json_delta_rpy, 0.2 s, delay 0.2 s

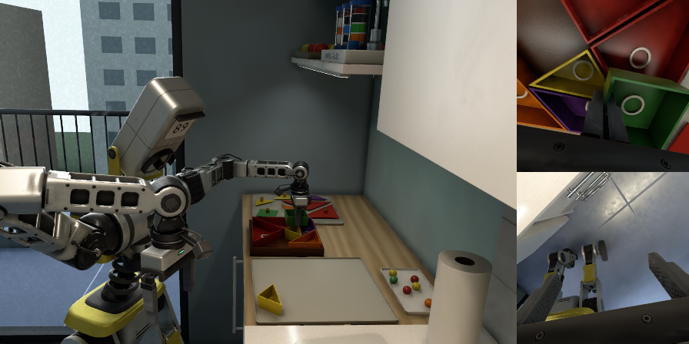R 312 -255 235, 0 0 -100, 0 -100 0, 110. L 285 619 66, -3 5 -100, -45 89 6, 3. Base. Camera 736 -854 697, -37 89 -27, 92 39 2

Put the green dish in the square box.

{"left": {"position": {"x": -3.0, "y": -18.9, "z": 11.6}, "rotation": {"roll": -0.1, "pitch": 0.1, "yaw": -7.1}, "grip": 0.00}}
